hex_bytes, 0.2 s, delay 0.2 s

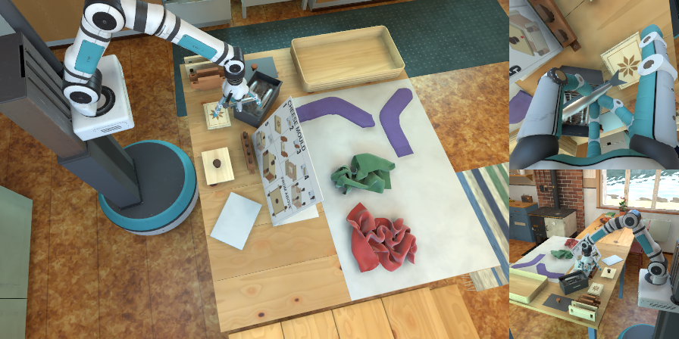R -58 1100 752, -1 100 -2, -28 1 96, 17, tips 0 -18 133, 96 -31 142, 8 11 133, -10 15 132, -94 -30 142. Base. Camera 1252, 2 92 38, 100 -2 0

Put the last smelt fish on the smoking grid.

72A83180280080E63BFB88008008008008008008008008008027F47F4800800800800800800
